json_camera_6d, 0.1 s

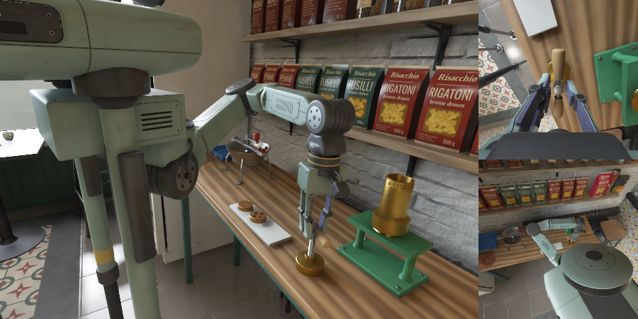R 168 149 596, -2 94 34, 98 -4 18, 28. Base. Camera 451, 2 -94 -34
{"arm": {"position": [0.168, 0.149, 0.596], "rotation": [-0.183, -0.339, 0.923, 0.983, -0.041, 0.180], "gripper": 0.028}, "base": [0.000, 0.000, 0.000]}

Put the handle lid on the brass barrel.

{"arm": {"position": [0.168, 0.149, 0.596], "rotation": [-0.181, -0.339, 0.923, 0.983, -0.040, 0.178], "gripper": 0.008}, "base": [0.000, 0.000, 0.000]}
